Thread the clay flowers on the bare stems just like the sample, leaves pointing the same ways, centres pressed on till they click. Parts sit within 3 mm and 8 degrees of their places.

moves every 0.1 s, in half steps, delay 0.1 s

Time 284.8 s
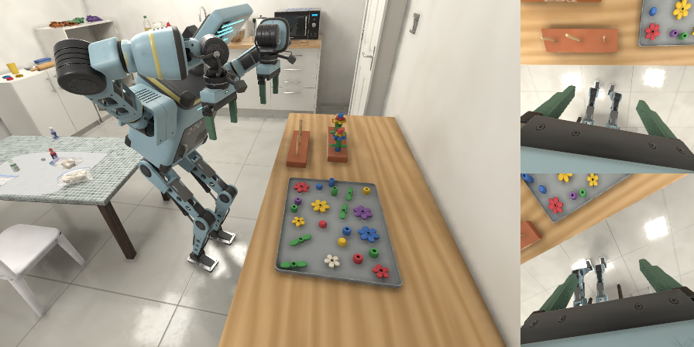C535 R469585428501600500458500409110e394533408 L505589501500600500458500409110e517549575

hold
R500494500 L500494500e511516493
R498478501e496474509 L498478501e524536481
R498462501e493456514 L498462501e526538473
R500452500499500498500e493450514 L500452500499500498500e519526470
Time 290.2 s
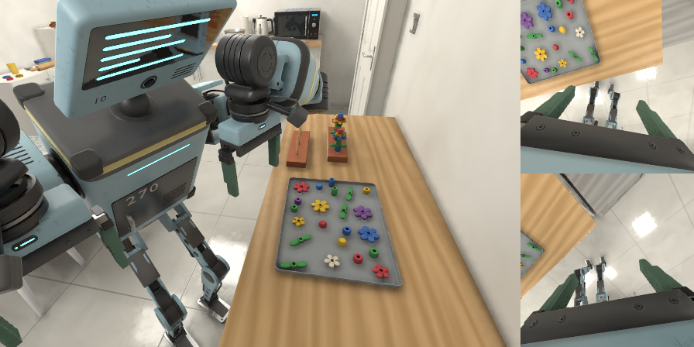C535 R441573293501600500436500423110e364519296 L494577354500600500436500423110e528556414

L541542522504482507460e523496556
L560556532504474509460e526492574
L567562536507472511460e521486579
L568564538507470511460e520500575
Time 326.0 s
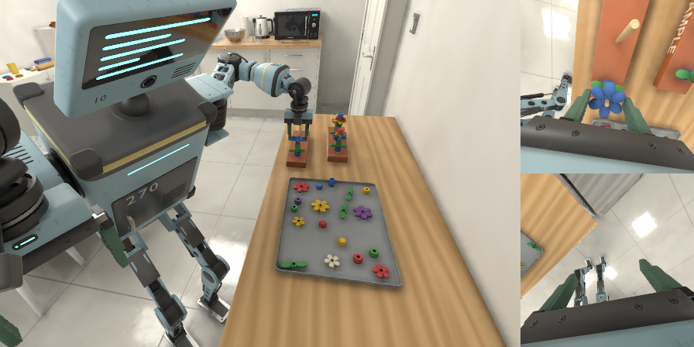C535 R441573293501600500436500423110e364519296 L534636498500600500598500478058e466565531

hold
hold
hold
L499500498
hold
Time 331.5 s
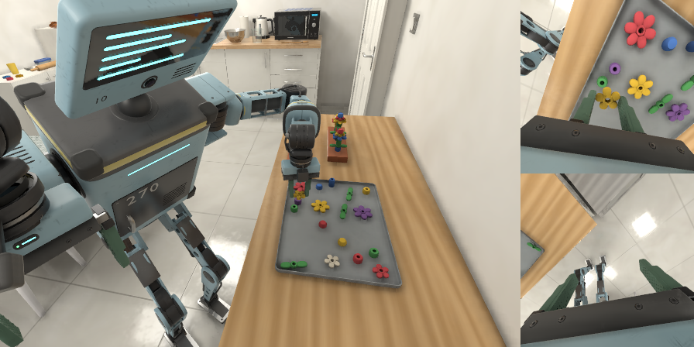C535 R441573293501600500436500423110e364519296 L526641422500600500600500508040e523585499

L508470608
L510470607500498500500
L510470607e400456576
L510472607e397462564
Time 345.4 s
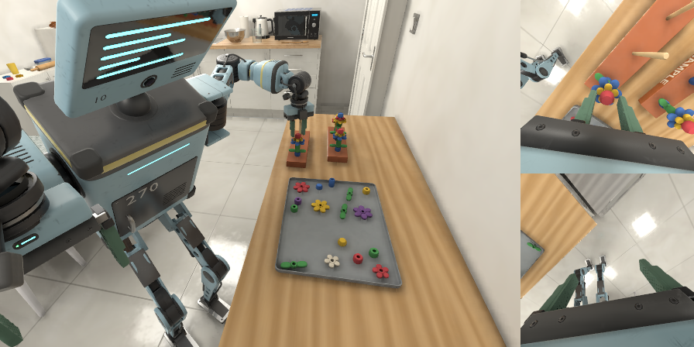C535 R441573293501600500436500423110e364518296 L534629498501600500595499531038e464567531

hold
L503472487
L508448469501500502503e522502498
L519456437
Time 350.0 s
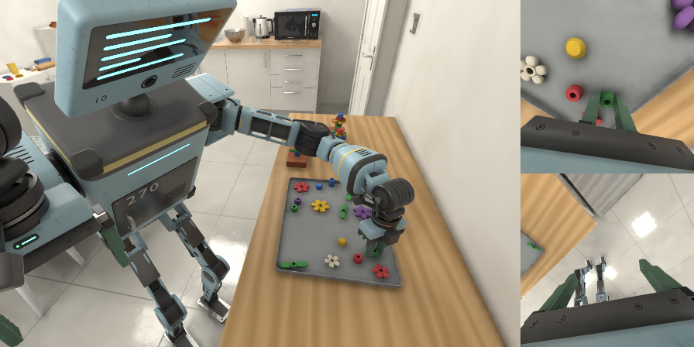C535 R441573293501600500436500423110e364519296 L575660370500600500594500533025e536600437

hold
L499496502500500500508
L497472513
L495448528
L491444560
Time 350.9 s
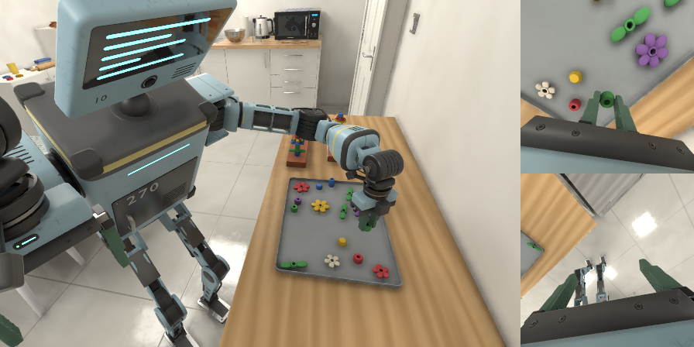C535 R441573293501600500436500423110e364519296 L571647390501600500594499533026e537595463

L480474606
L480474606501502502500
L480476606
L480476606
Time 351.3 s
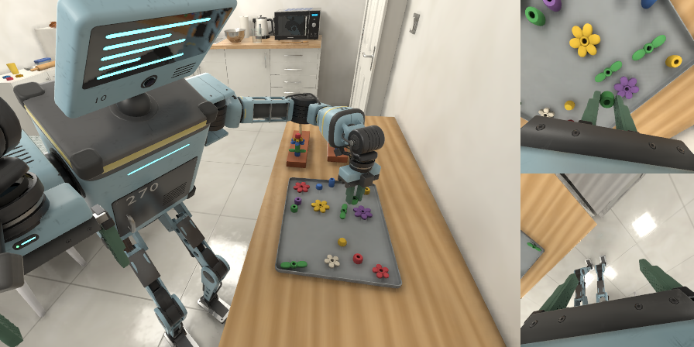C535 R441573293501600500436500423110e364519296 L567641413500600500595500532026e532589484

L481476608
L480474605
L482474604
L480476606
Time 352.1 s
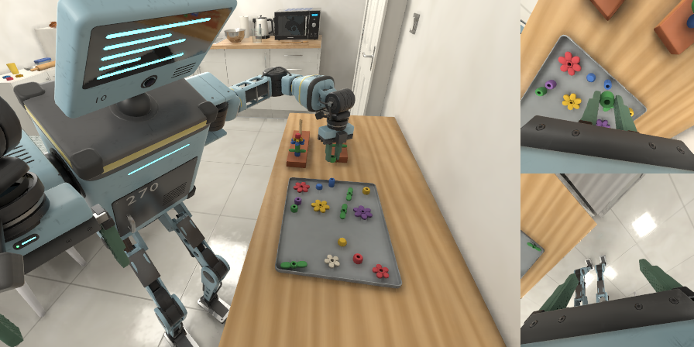C535 R441573293501600500436500423110e364519296 L559631458500600500595500532026e505574517

L482474604
L481474608502502499500
L480476606
L482476606e432484526
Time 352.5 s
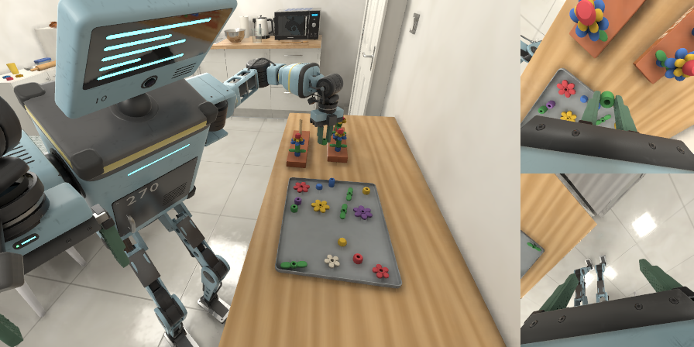C535 R441573293501600500436500423110e364519296 L555625481500600500595500531026e489568525

L482476604e441488520
L480476606e442490517
L480474606500500500500
L480474606
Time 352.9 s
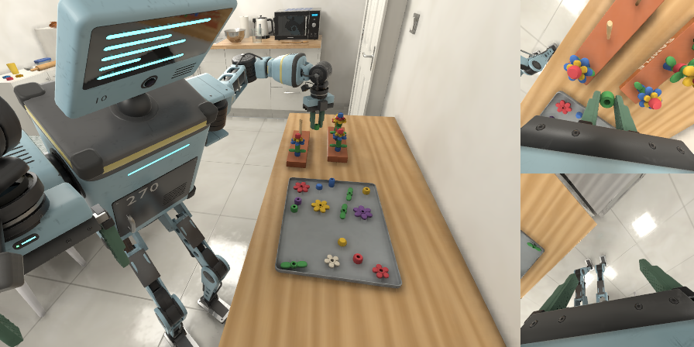C535 R441573293501600500436500423110e364519296 L551620504500600500595500531026e476566529

L482476606
L482476604e472498505
L482478604
L482486606
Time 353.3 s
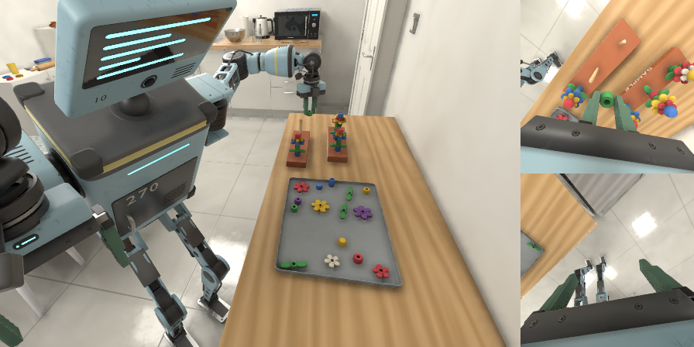C535 R441573293501600500436500423110e364519296 L547614526500600500595500531026e470565530

L481500602
L486520574
L494534541502502499500
L500526515
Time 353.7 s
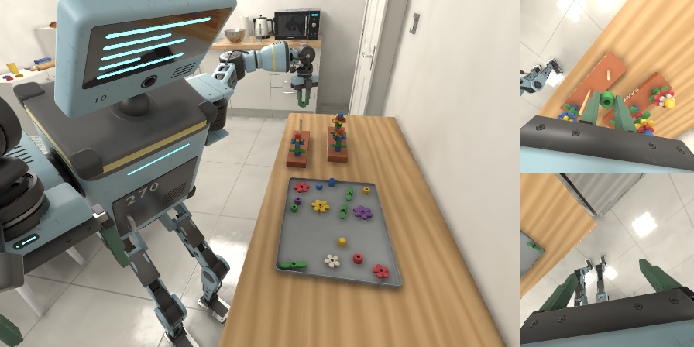C535 R441573293501600500436500423110e364519296 L544617545500600500595500531026e468565531

L501510504
L500502500
hold
hold
hold
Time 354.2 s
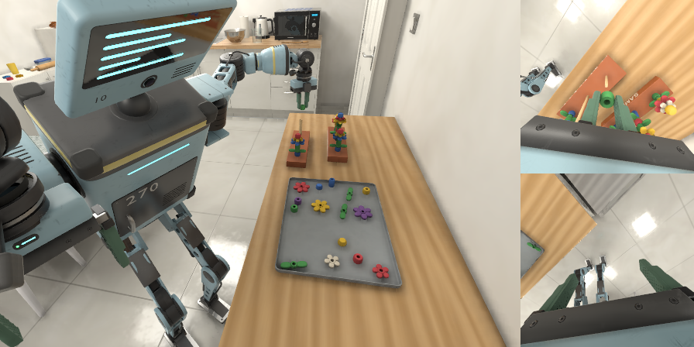C535 R441573293501600500436500423110e364519296 L544618546500600500595500531026e468565531

L498518501500500500509e499514502
L498536501
L499550498
L500552500
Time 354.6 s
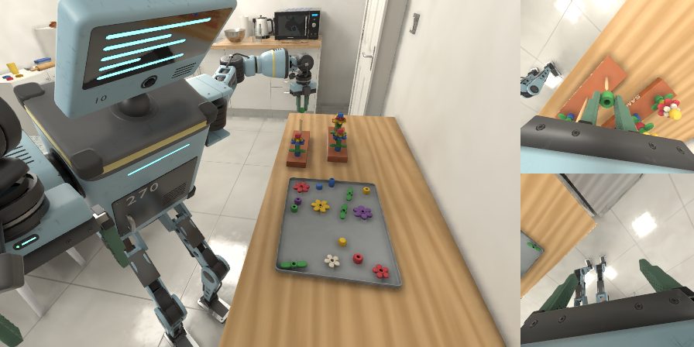C535 R441573293501600500436500423110e364519296 L543625546500600500595500531026e468568531

L500546500
L500540500
L500554500e502520501
L500576500e507528502
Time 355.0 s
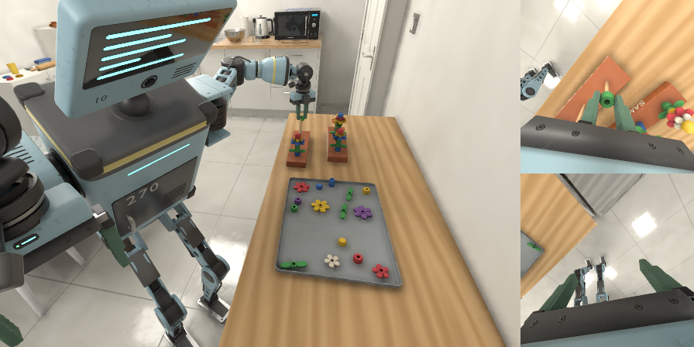C535 R441573293501600500436500423110e364519296 L543635546500600500595500530026e468571532

L500588500e511528501
L500584500e510522499
L500554500e510516499
L500524500500500500511e502510499
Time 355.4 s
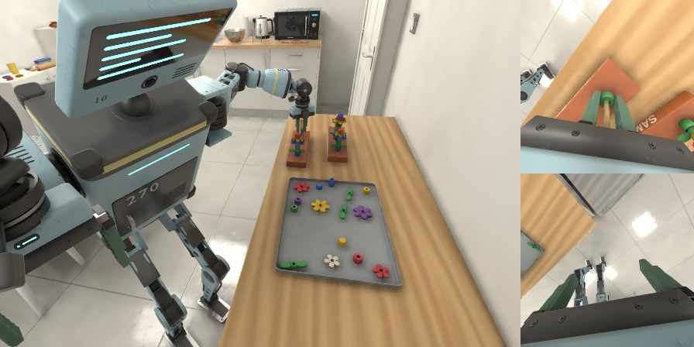C535 R441573293501600500436500423110e364519296 L543652546500600500595500530025e470576532

hold
hold
hold
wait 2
L500466500
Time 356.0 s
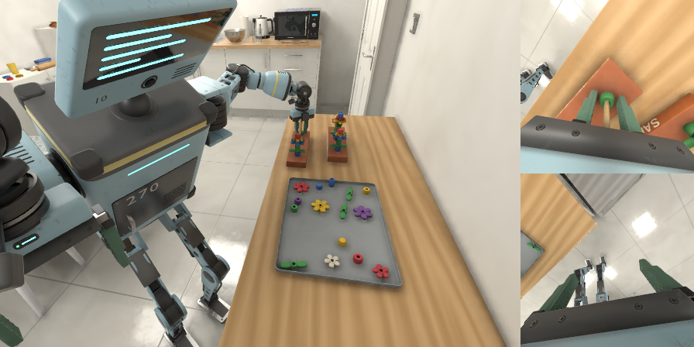C535 R441573293501600500436500423110e364519296 L543652546500600500595500530036e470577532

L500430500
L498404501500498500500
L500394500500494500500e487472499
L499388498500490500500e491474498
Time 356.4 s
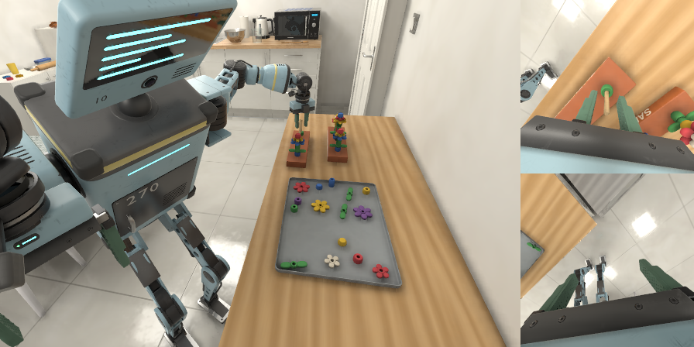C535 R441573293501600500436500423110e364519296 L543634546500600500595500532036e468570532

L502392493498484501500e499470496
L508406469498478501500e505470495
L518422442500474500540e513474495
L526464417501476502540e521486494
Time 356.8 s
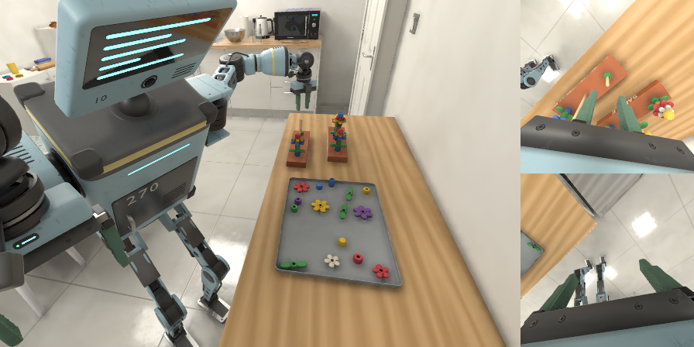C535 R441573293501600500436500423110e364519296 L544615542501600500590500544039e468564531

L530502401501478502540e528496495
L533526396500480500529e530502494
L531534399498482501500e538510494
L531536397498482501500
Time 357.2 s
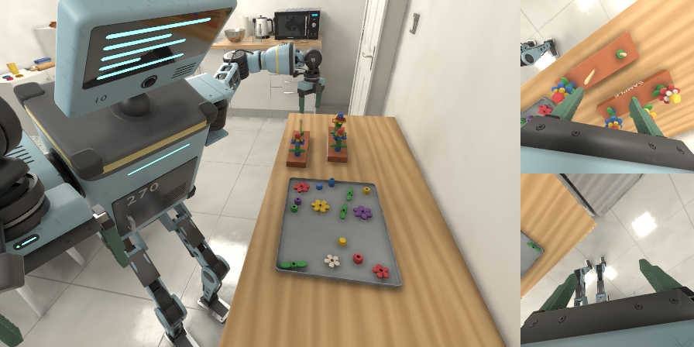C535 R441573293501600500436500423110e364519296 L551616521500600501582500558089e475565529

L531536397500482500500
L531536397500482500500
L531534397498482501500
L531534397498482501500e566522476
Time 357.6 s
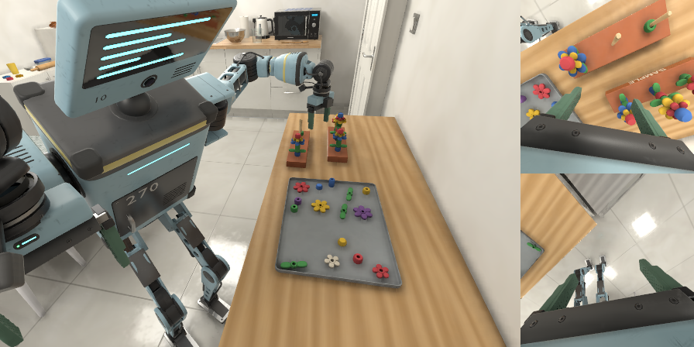C535 R441573293501600500436500423110e364518296 L557623499500600500573500568089e487566526

L531534397499482498500e566530474
L533534396499482498500
L531534397500482500500
L531536399500482500500
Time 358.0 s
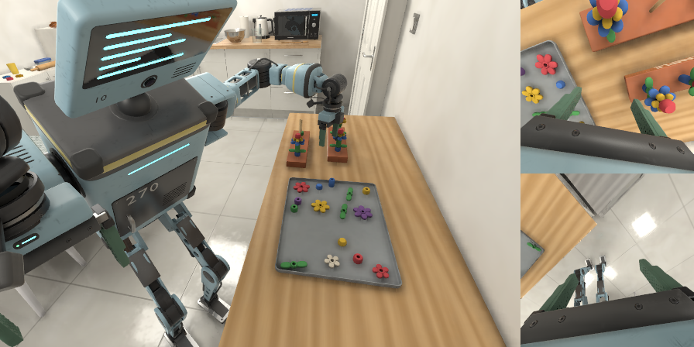C535 R441573293501600500436500423110e364518296 L564632474500600500562500578089e502573519

L531534399500484500500
L531534397500484500500
L531536397500482500500
L530540401499482498500
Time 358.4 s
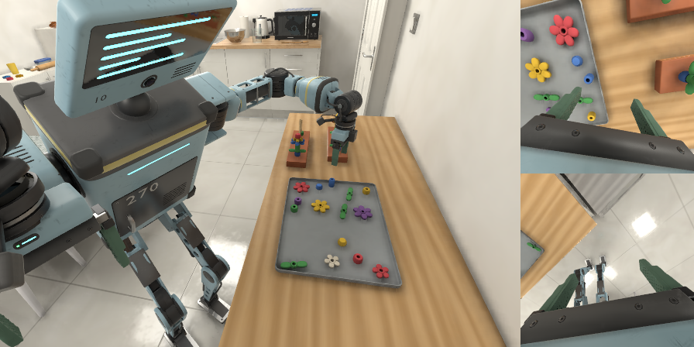C535 R441573293501600500436500423110e364518296 L570638455500600501553500584089e517581507

L528544408499482498500
L521544430500484500500
L513542455500488500500
L507526480
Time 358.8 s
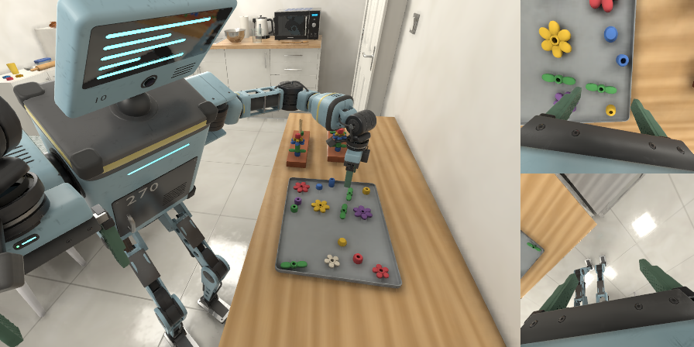C535 R441573293501600500436500423110e364518296 L575649437500600501542500591089e526588495

L502508493498498499500
L501500502
L499500502500500500500
L500506500
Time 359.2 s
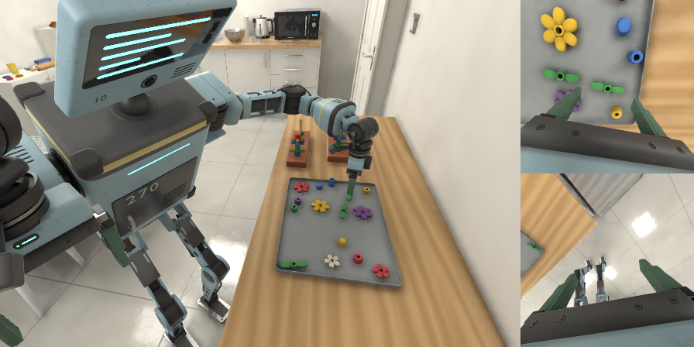C535 R441573293501600500436500423110e364518296 L576650436500600500541500591089e526589495

L498532501500498500500
L497558503500496500500
L499552502
L500532500
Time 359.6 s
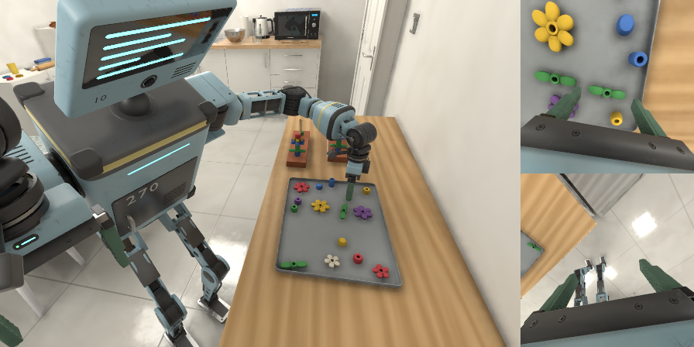C535 R441573293501600500436500423110e364519296 L575658436500600500539500592089e526591494

L500514500
hold
L500500500
L500500500500500500483
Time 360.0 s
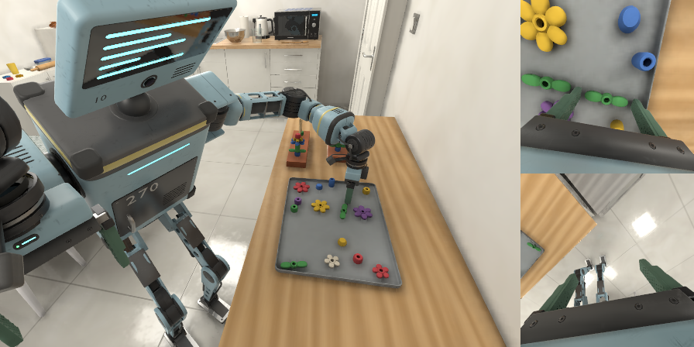C535 R441573293501600500436500423110e364518296 L575660436500600500539500592089e526591494

hold
hold
L500500500500500500495
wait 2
L500466500500498500508
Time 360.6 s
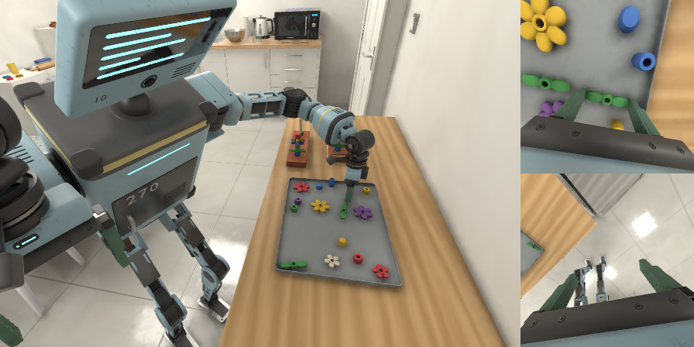C535 R441573293501600500436500423110e364518296 L575660436500600500539500592075e526591494

L499430504
L493406520500496500500
L486404541500494500500
L480418565500494500500
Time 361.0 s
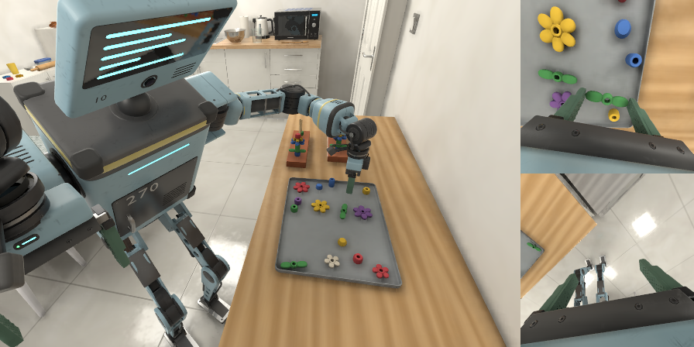C535 R441573293501600500436500423110e364518296 L574643441501600500536500593075e523586499

L475438585501496502500
L470456599501496502500
L468468606501494502500e432460565
L468472608500494500500e427466561
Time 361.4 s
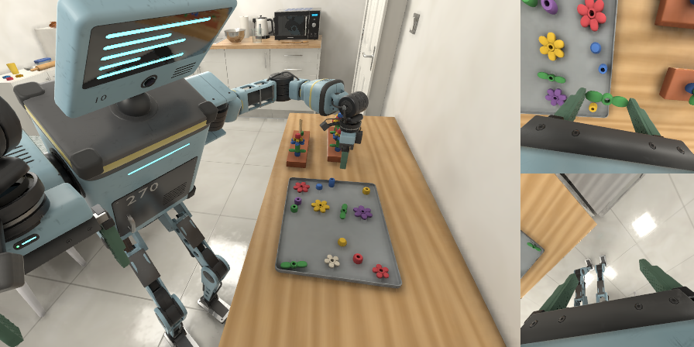C535 R441573293501600500436500423110e364519296 L569633458500600500534500594075e511577513

L469474603500496500500e425466553
L468474606500496500500e423468547
L468474608501496502500
L468472608500496500500
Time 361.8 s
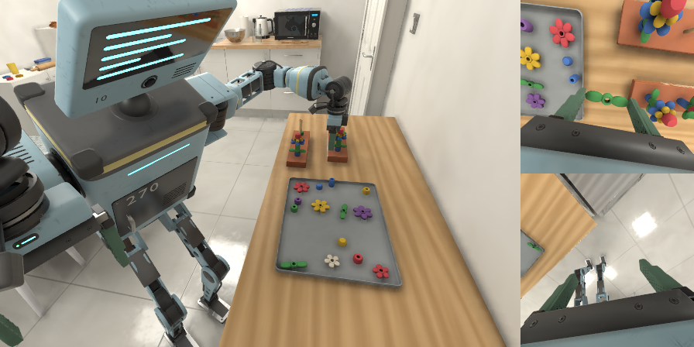C535 R441573293501600500436500423110e364519296 L562627481500600500530500595075e495570523

L470472605500494500500
L470472605
L468474606501496502500e441488518
L468474606502494501500e446492514
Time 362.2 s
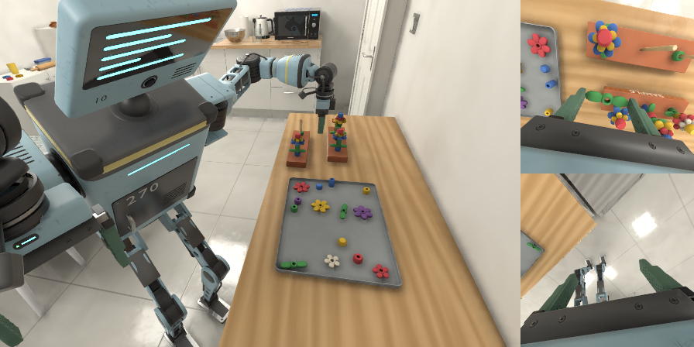C535 R441573293501600500436500423110e364519296 L555620506500600499527501596075e481565528

L470472605502494499500e449490511
L470472605500496500500e459492509
L470476605500496500500e462492506
L470484605500494500500e470496504
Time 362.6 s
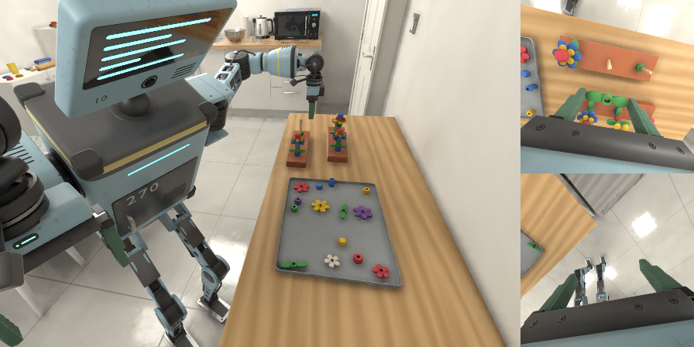C535 R441573293501600500436500423110e364519296 L549615526500600499523501597075e471564530

L469496601502494499500e476500504
L478518574502496499500e485508504
L488536542502496499500
L496530518
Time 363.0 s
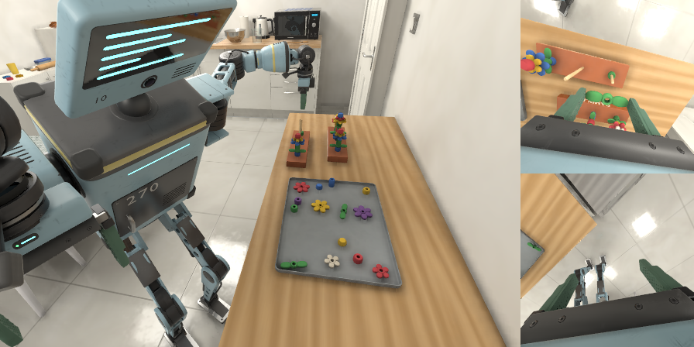C535 R441573293501600500436500423110e364519296 L543617545500600500520500598075e467565531

hold
hold
hold
hold
L500518500500502500500
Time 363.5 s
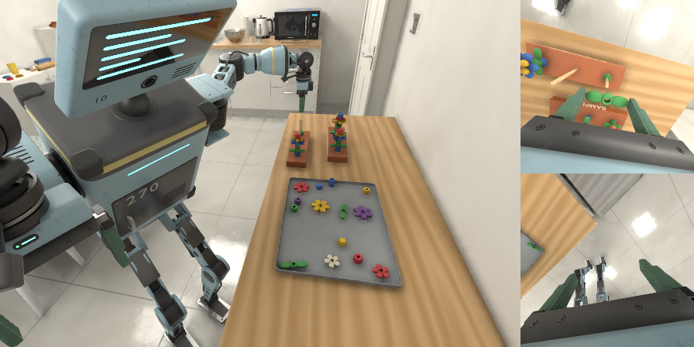C535 R441573293501600500436500423110e364519296 L543619546500600500519500598075e467565531

L500536500500504500500
L500550500
L500554500500502500500
L499546498500502500500
